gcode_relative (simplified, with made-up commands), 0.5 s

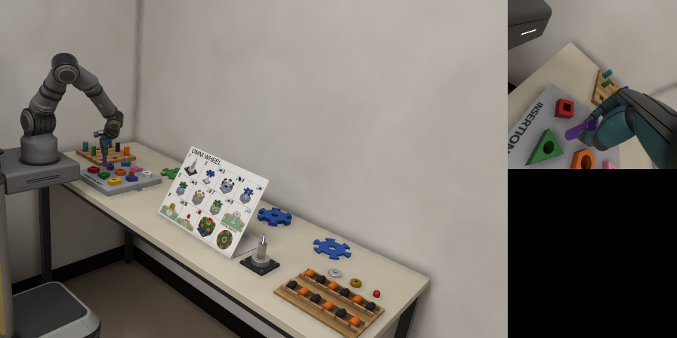R 342 0 928, 1 0 -100, 26 96 0, 6, tips 13 26 104, 13 51 105, 6 38 52. Base. Camera -680 -1651 1597, 74 58 -33, 65 -75 13

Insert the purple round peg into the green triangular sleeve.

G91 G1 X-6.1 Y-9.6 Z-10.4 A0.0 B0.0 C0.0 S0.0
